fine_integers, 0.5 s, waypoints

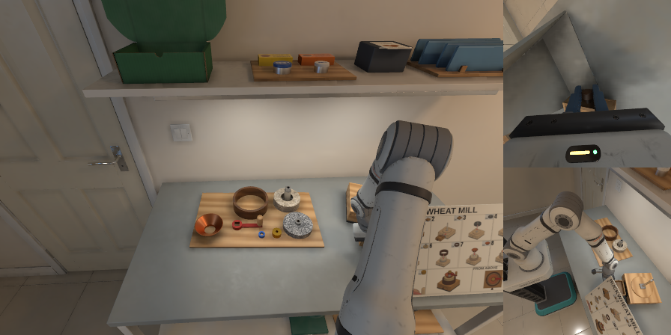R 469 -318 41, -18 -37 -91, 30 86 -41, 21. Base. Camera 10 147 784, 79 -3 -61, -3 -100 0
46886,-31778,4079,-5145,-29171,6140,2054,0,0,0

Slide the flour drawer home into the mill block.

52970,-34463,3754,-5160,-29183,6162,0,12,0,-1
